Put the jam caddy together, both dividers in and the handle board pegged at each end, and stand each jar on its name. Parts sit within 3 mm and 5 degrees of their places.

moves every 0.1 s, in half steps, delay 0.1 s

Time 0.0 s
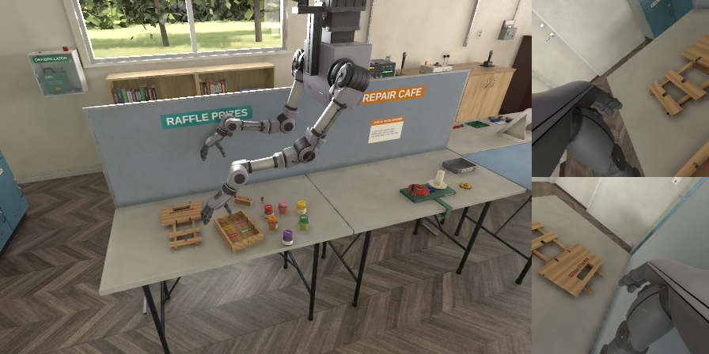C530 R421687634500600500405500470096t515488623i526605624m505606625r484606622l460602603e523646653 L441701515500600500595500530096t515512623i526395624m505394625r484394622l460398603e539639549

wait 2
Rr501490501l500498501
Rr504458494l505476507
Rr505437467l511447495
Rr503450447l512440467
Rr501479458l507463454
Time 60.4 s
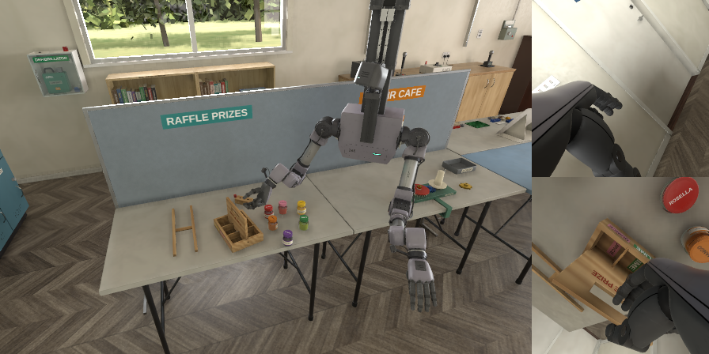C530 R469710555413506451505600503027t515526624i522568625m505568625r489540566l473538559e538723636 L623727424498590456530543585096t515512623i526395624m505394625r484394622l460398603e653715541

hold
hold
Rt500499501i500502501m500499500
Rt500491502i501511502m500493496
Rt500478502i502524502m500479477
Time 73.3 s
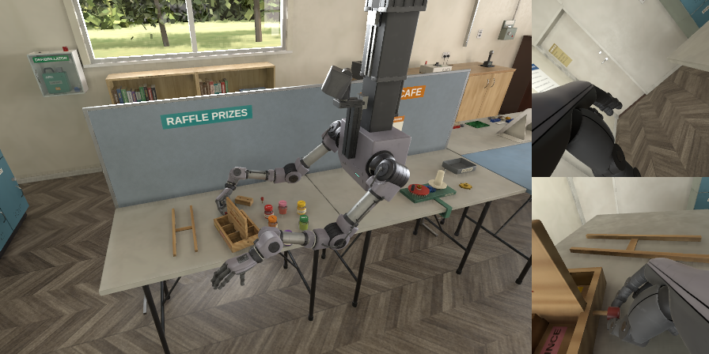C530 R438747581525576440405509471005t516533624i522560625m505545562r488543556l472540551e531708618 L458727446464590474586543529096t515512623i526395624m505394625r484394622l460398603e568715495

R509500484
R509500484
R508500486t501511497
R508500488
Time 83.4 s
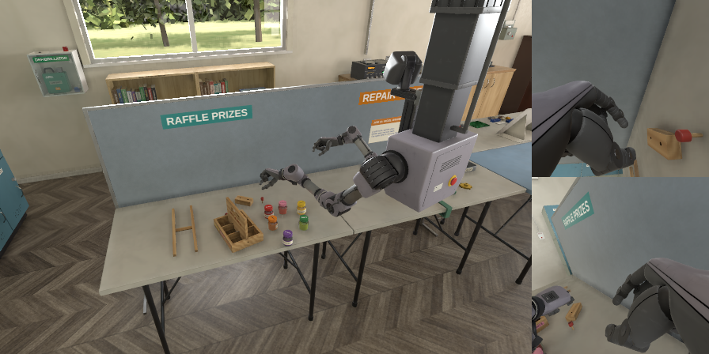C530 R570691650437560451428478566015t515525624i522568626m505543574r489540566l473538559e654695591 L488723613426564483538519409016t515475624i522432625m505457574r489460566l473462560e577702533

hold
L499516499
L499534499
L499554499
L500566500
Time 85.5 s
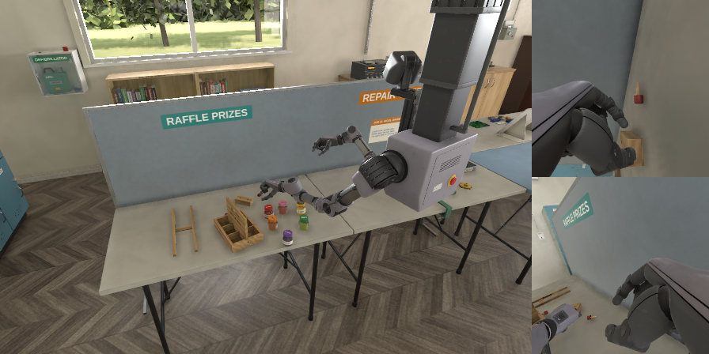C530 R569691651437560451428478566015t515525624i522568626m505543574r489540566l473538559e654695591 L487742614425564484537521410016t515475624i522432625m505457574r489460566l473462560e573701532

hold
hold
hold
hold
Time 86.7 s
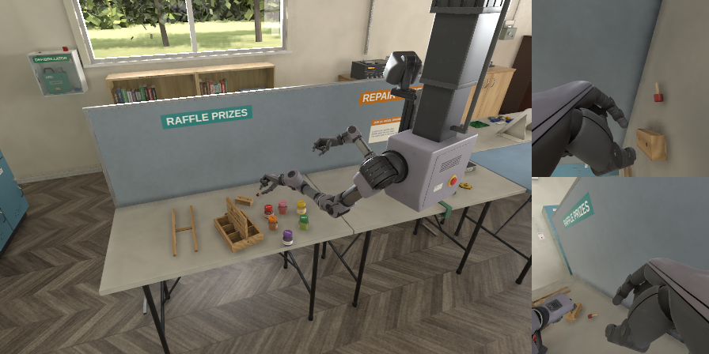C530 R570691650437560451428478566015t515525624i522568626m505543574r489540566l473538559e654695591 L488729613425564483537520409016t515475624i522432625m505457574r489460566l473462560e576702532

hold
hold
L495486506501500501500
L492470512503500503500
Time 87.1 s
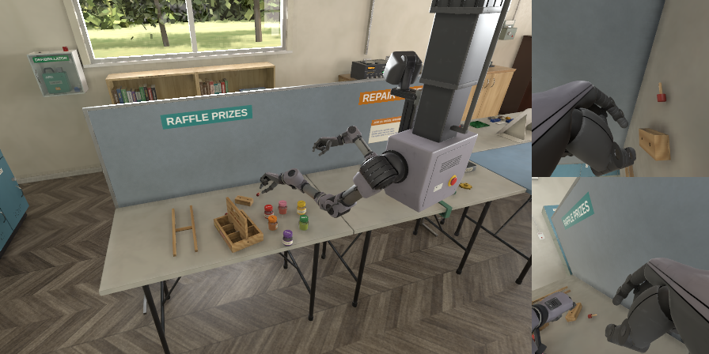C530 R570691650437560451428478566015t515525624i522568626m505543574r489540566l473538559e654695591 L488728613425564483537520409016t515475624i522432625m505457574r489460566l473462560e576702532

L488452519507500504500
L486440525509500505500
L481426529510500507500
L482422532510500507500
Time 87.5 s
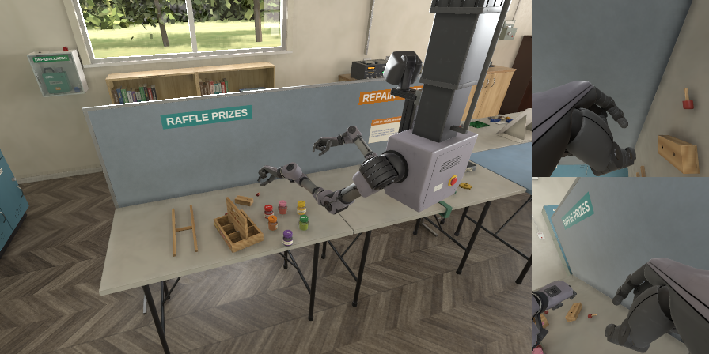C530 R570691650437560451428478566015t515525624i522568626m505543574r489540566l473538559e654695591 L484715618422562487536527411016t515475624i522432625m505457574r489460566l473462560e574698536

L481426529510500507500
L486438525509500505500
L489452517507500504500
L492468512506500503500
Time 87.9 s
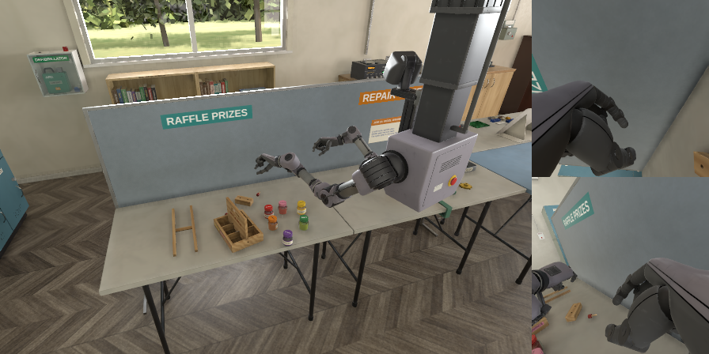C530 R570691650437560451428478566015t515525624i522568626m505543574r489540566l473538559e654695591 L481701624420559491535534413016t515475624i522432625m505457574r489460566l473462560e571693541

L495484506503500503500
hold
hold
hold
B501500502
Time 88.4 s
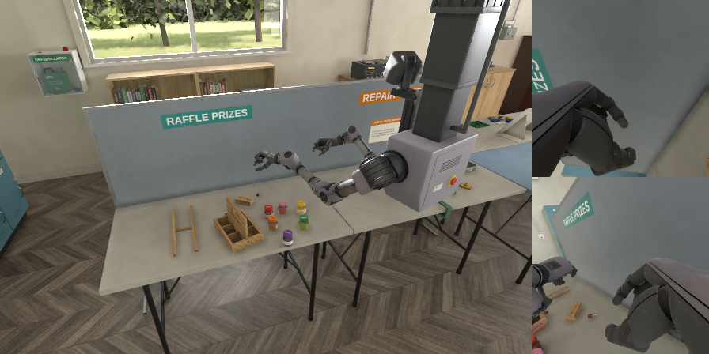C530 R570691650437560451428478566015t515525624i522568626m505543574r489540566l473538559e654695591 L480699625419559492535536413016t515475624i522432625m505457574r489460566l473462560e570692542

B505500509
B511501520
B516502531
L496496502 B521503540
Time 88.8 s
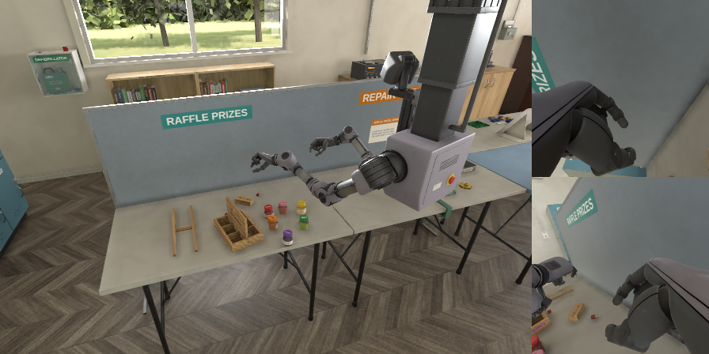C530 R560691649440560447424478562015t515525624i522568626m505543574r489540566l473538559e647695594 L472699619420559488539536415016t515475624i522432625m505457574r489460566l473462560e566692540

B526503550
B531504558
B534505565
B537505569
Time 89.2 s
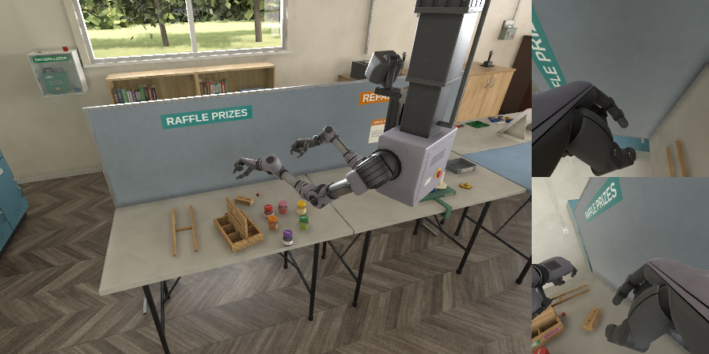C530 R528691642450560438415478548015t515525624i522568626m505543574r489540566l473538559e623695602 L446699597423559474553536423016t515475624i522432625m505457574r489460566l473462560e553692536

B539505574
B540506576
B541507578
B542507580
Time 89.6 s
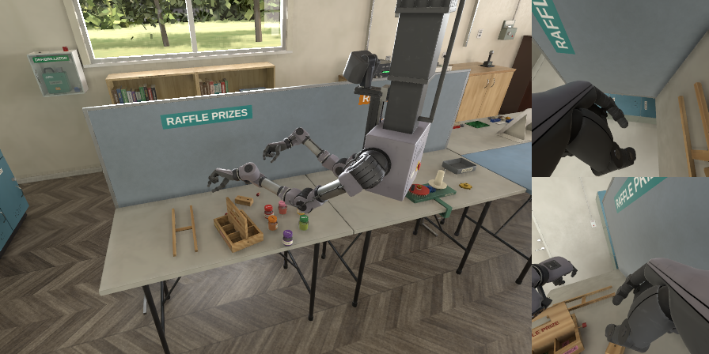C530 R487691623466560428406478527015t515525624i522568626m505543574r489540566l473538559e589695607 L419699561431559457570536438016t515475624i522432625m505457574r489460566l473462560e536692526

B540506578
B539505575
B537505570
B535505566
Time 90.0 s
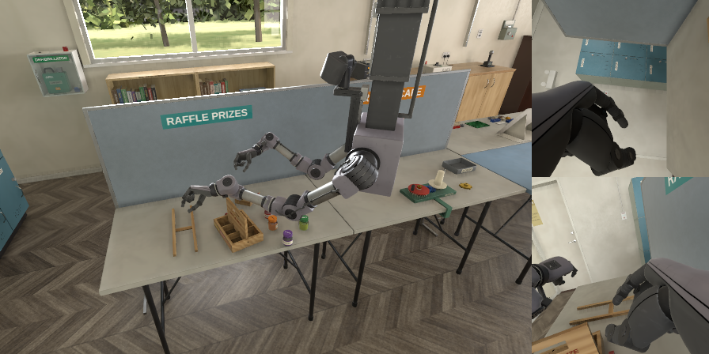C530 R453691596483560422402478505015t515525624i522568626m505543574r489540566l473538559e556695603 L400699520443559443582536455016t515475624i522432625m505457574r489460566l473462560e523692513

B531505560
B527504551
B522502542
B517501533
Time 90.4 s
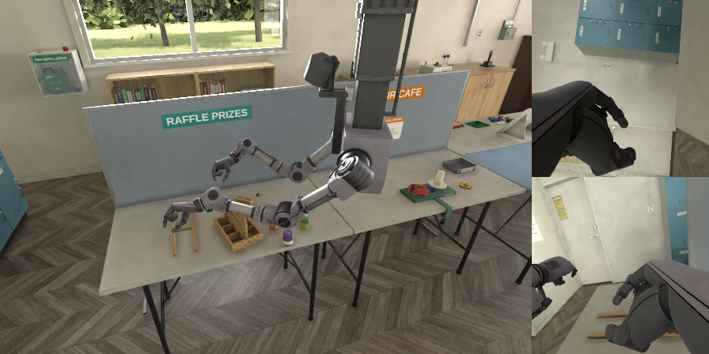C530 R432691572496560420403478489015t515525624i522568626m505543574r489540566l473538559e533695596 L393699488453559434588536469016t515475624i522432625m505457574r489460566l473462560e515692501

B512501523
B507501513
hold
hold
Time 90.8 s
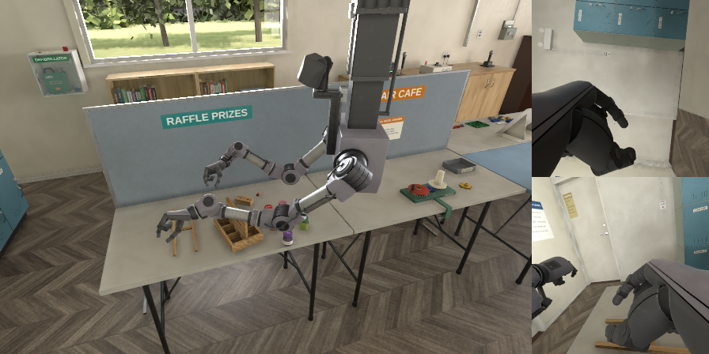C530 R427691565499560420404478484015t515525624i522568626m505543574r489540566l473538559e527695594 L392699479456559432589536473016t515475624i522432625m505457574r489460566l473462560e513692498

hold
hold
hold
hold
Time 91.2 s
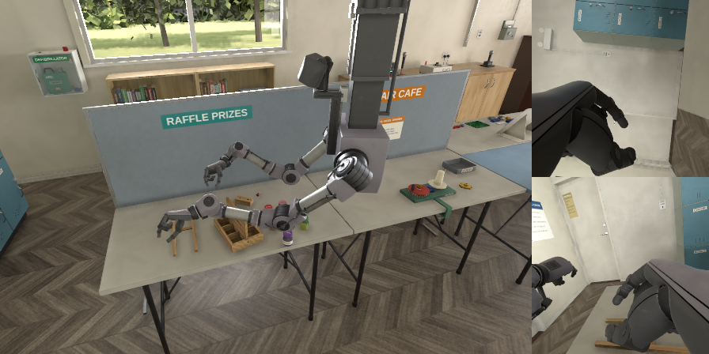C530 R428691565499560420404478485015t515525624i522568626m505543574r489540566l473538559e527695594 L392699480456559432589536473016t515475624i522432625m505457574r489460566l473462560e513692498

hold
R503516508503500497500
R508536518505498494500
R515558528510496493500
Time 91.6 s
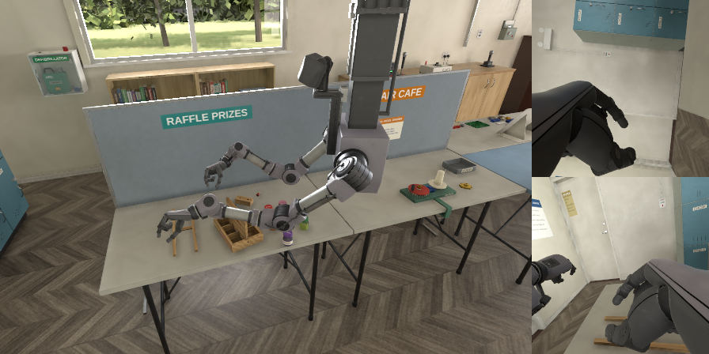C530 R429695567501562421403481484015t515525624i522568626m505543574r489540566l473538559e527695595 L392699479456559432589536473016t515475624i522432625m505457574r489460566l473462560e513692498

R519574536512496490500
R522590544515496487500
R522596547516496485500
R525604550518496484500
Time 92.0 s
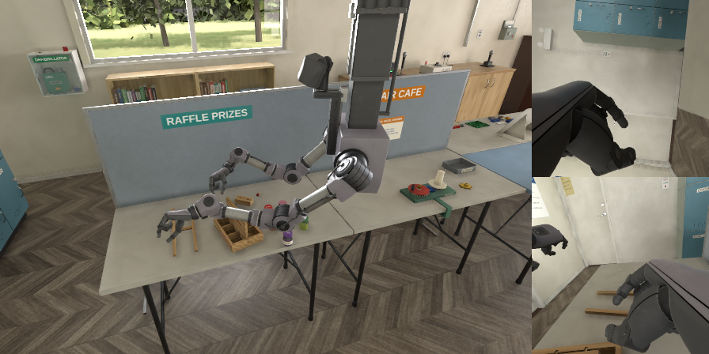C530 R433714577510569428403492479015t515525624i522568626m505543574r489540566l473538559e530698600 L392699480456559432589536473016t515475624i522432625m505457574r489460566l473462560e513692498

R526602548518496484500
R525598547518496484500
R520588540515496487500
R515576525511498491500
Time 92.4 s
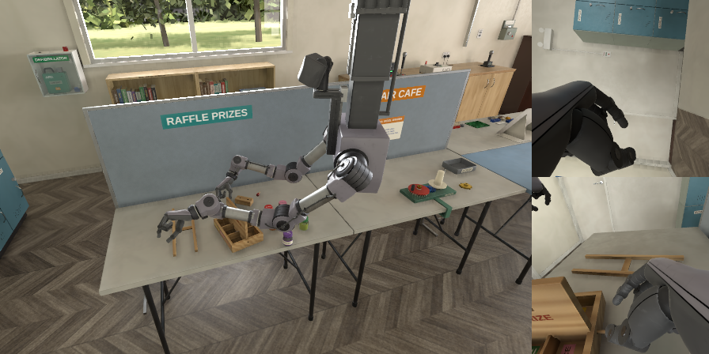C530 R439735587521575437403506476015t515525624i522568626m505543574r489540566l473538559e531698604 L392699480456559432589536473016t515475624i522432625m505457574r489460566l473462560e513692498

R512562508507498495500
R508546494
R505532491
R503516494
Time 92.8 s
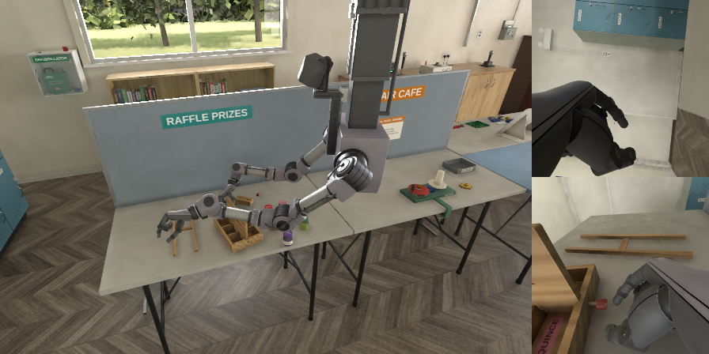C530 R441746587523576439404509475015t515525624i522568626m505543574r489540566l473538559e531698604 L392699479456559432589536473016t515475624i522432625m505457574r489460566l473462560e513692498

hold
hold
hold
R503498494
R507498490
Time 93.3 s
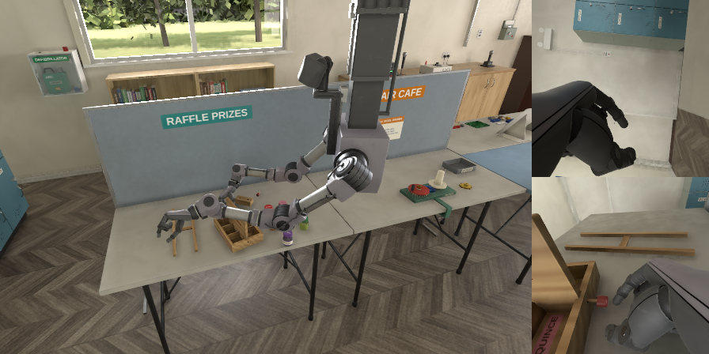C530 R441747587523576440404509475015t515525624i522568626m505543574r489540566l473538559e532698603 L392699480456559432589536473016t515475624i522432625m505457574r489460566l473462560e513692498

R507500487
R505502488
R505500491
R505500491
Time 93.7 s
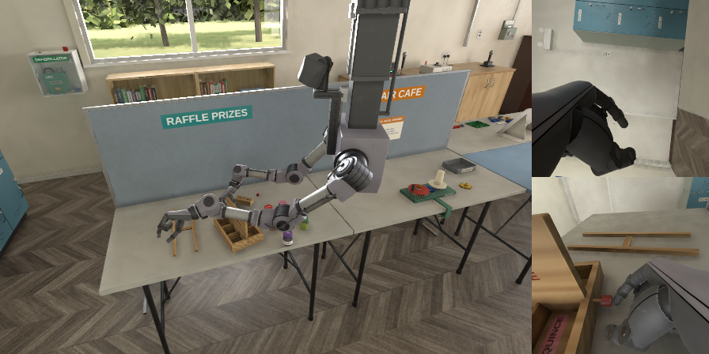C530 R443747584523576440404509475015t515525624i522568626m505543574r489540566l473538559e533700601 L392699480456559432589536473016t515475624i522432625m505457574r489460566l473462560e513692498

R505500491
R504500490
R505500491
R505500491
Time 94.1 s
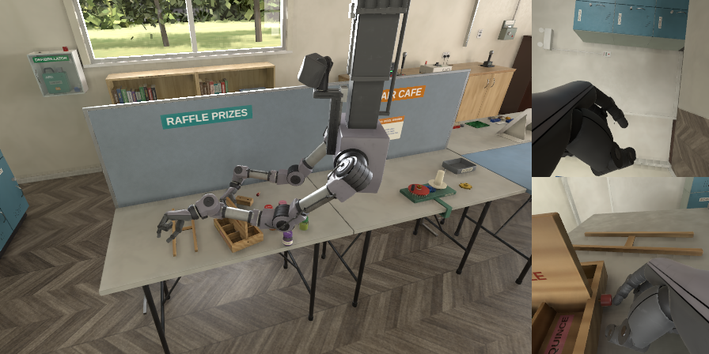C530 R444747582523576440404509475015t515525624i522568626m505543574r489540566l473538559e535701600 L392699480456559432589536473016t515475624i522432625m505457574r489460566l473462560e513692498

hold
hold
hold
R493494510 L510518501508498500500
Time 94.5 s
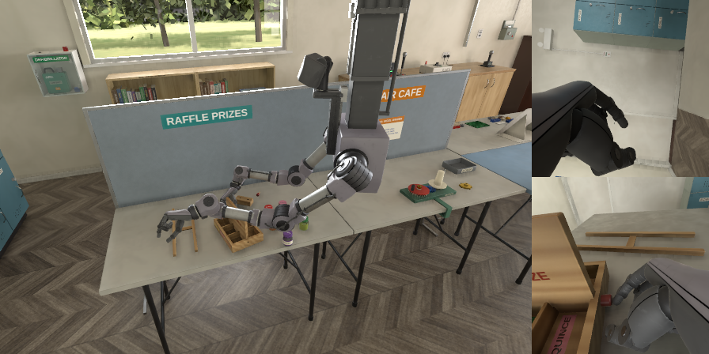C530 R444747582522577440403509476015t515525624i522568626m505543574r489540566l473538559e535701600 L392699480456559432589536473016t515475624i522432625m505457574r489460566l473462560e513692498

R486480525 L523538502518496498500
R481450529 L534558504528492496500
R480420522500500503500 L541574505538490494500
R469400504499500513500 L550588505544488494500
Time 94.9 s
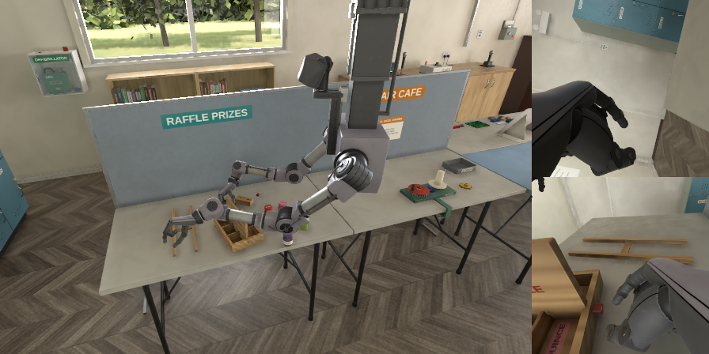C530 R440736587522577440403508475015t515525624i522568626m505543574r489540566l473538559e532698603 L399711481461573444591538485016t515475624i522432625m505457574r489460566l473462560e519697498

R457388491500498521500 L557598503548486492500
R451382482500496524500 L554594503545488492500
R452384481501496525500 L545580504539490493500
R458384478500496527500 L534560501531492496500
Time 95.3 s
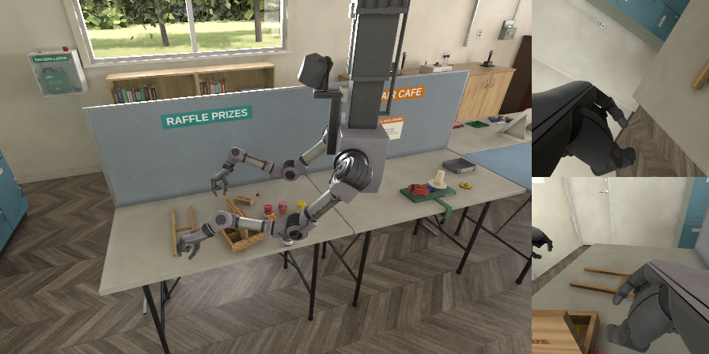C530 R430712584509580440404491473015t515525624i522568626m505543574r489540566l473538559e526693602 L411732483470590468594534506016t515475624i522432625m505457574r489460566l473462560e528705496

R465382479500498527500 L524542500521494498500
R469382480498498526500 L513522501510498498500
R474376479498496528500
R481380480500496527500
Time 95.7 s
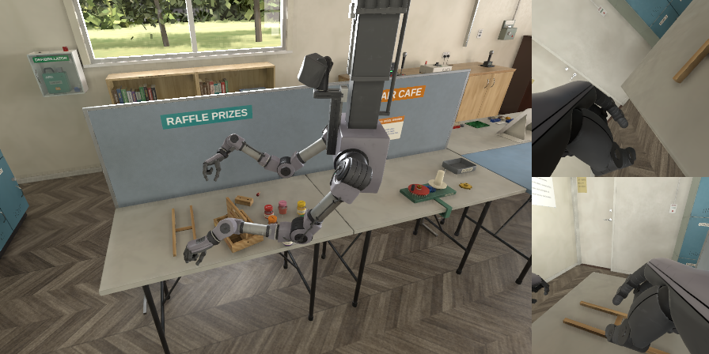C530 R423685579494580440408472471015t515525624i522568626m505543574r489540566l473538559e519686600 L414738483471593476594532511016t515475624i522432625m505457574r489460566l473462560e531707495

R485376478500496527500
R492380479498498526500
R498378479498498528500
R503378479500496527500
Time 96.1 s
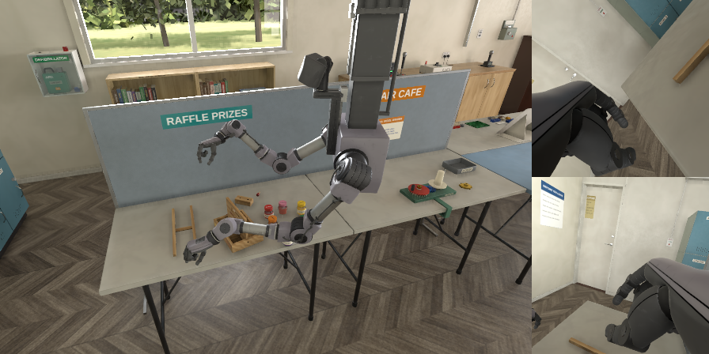C530 R420658575479577440417454469015t515525624i522568626m505543574r489540566l473538559e514679597 L414737483471593476594532511016t515475624i522432625m505457574r489460566l473462560e531707495

R509378478500496527500
R515378478498496528500
R520378478498496528500
R526380478500496527500
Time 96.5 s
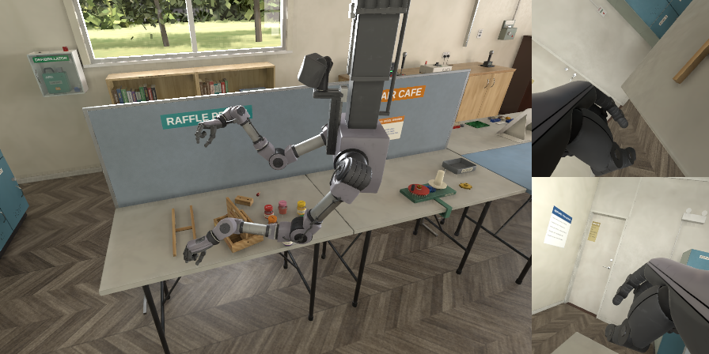C530 R422631570465571439429437467015t515525624i522568626m505543574r489540566l473538559e509671595 L414737483471593476594532511016t515475624i522432625m505457574r489460566l473462560e531707495

R530382479500496527500
R532398480498496526500
R532412483498498523500
R525436488499498516500
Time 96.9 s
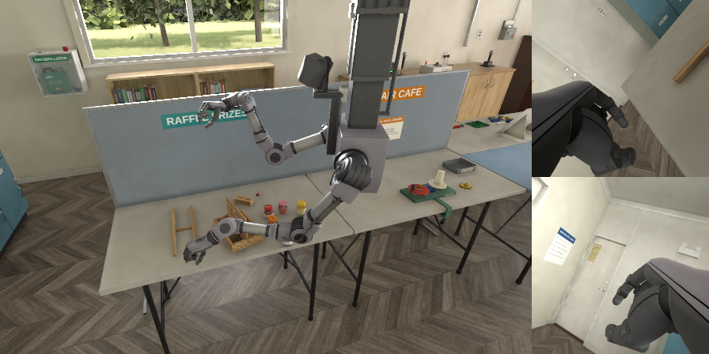C530 R429608566454564438443425466015t515525624i522568626m505543574r489540566l473538559e506663592 L414737483471593476594532511016t515475624i522432625m505457574r489460566l473462560e531707495

R518454492500498511500
R510476495
R501494499499500501500
R500500500
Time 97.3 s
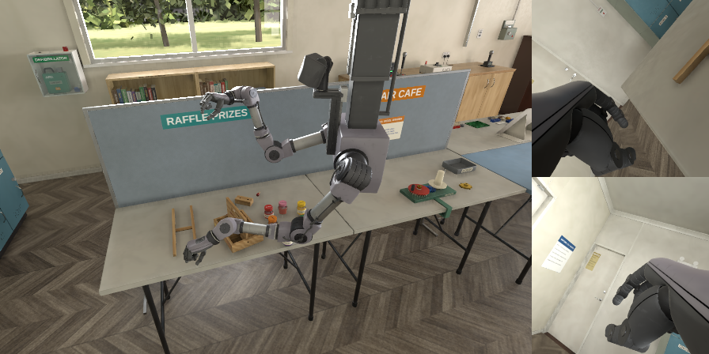C530 R431601564451561438447422465015t515525624i522568626m505543574r489540566l473538559e505661592 L414737483471593476594532511016t515475624i522432625m505457574r489460566l473462560e531707495

hold
R500500500
R500494500e500494500 L500494500e499492501
R500482500e500482500 L500482500e499480501
R500470500e500470500 L499468501e499468501
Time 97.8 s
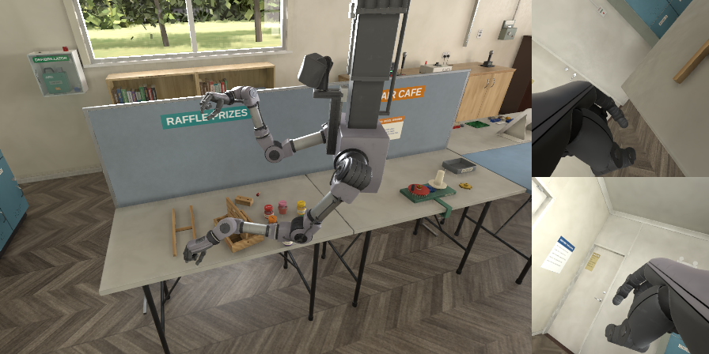C530 R431600564451561438447422465015t515525624i522568626m505543574r489540566l473538559e505659592 L414736483471593476594532511016t515475624i522432625m505457574r489460566l473462560e531705495

R500458500e499458501 L499458501e499460501
R500448500e497450500 L500448500e499456501
R500448500e496448502 L501446499e499456501
R499454501e499454501 L500454500e499458501
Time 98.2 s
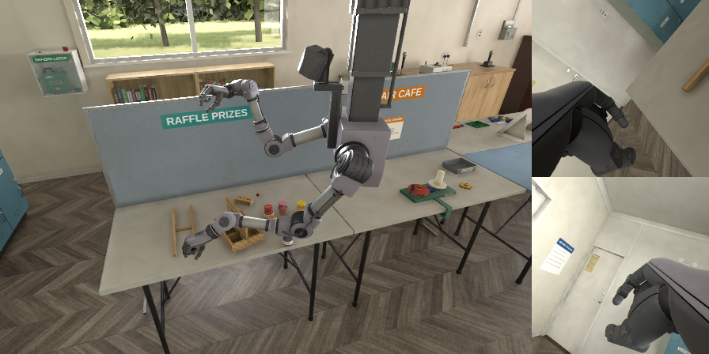C530 R431590564451561438447422465015t515525624i522568626m505543574r489540566l473538559e505649592 L414726483471593476594532511016t515475624i522432625m505457574r489460566l473462560e531696495

R500458500e500458500 L500460500e499458501
R500460500e500458500 L500460500e500458500
R500460500e500460500 L500460500e500458500
R500460500e500460500 L500460500e500458500
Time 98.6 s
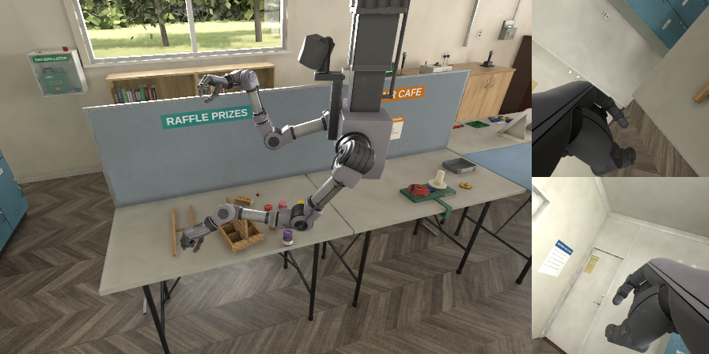C530 R431581565451561438447422465015t515525624i522568626m505543574r489540566l473538559e505640592 L414717483471593476594532511016t515475624i522432625m505457574r489460566l473462560e531687495

R500460500e500460500 L500460500e500458500
R500460500e500458500 L500458500e500458500
R500458500e500458500 L500458500e500458500
R500458500e500458500 L500460500e500458500
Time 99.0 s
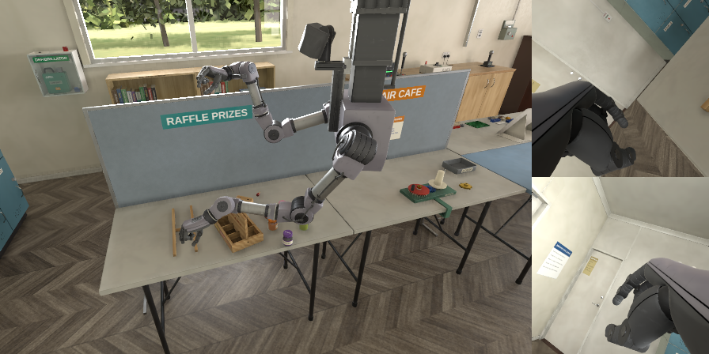C530 R431572565451561438447422465015t515525624i522568626m505543574r489540566l473538559e505631592 L414708483471593476594532511016t515475624i522432625m505457574r489460566l473462560e531677495

R500458500e500458500 L500460500e500458500
R500464500e501462499 L500464500e500458500
R500474500e504472498 L500474500e501462499
R500486500 L501486499e500478500
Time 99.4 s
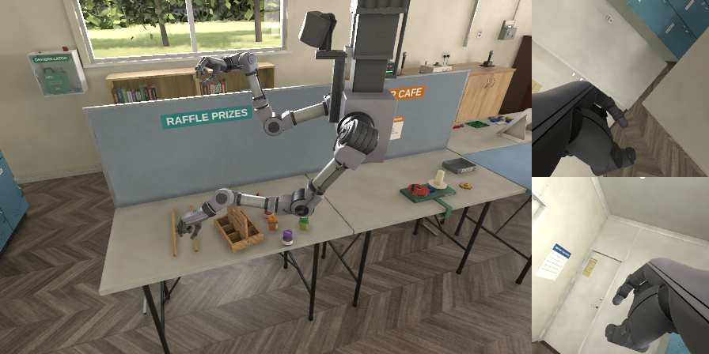C530 R431563565451561438447422465015t515525624i522568626m505543574r489540566l473538559e505623592 L414699483471593476594532511016t515475624i522432625m505457574r489460566l473462560e531668495

hold
L500500500
hold
hold
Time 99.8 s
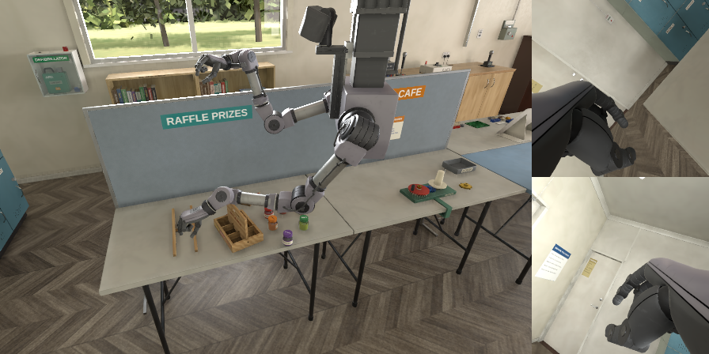C530 R431562565451561438447422465015t515525624i522568626m505543574r489540566l473538559e505622592 L414699483471593476594532511016t515475624i522432625m505457574r489460566l473462560e531668495

hold
B499498496
B497494488
B495489476
B492484463
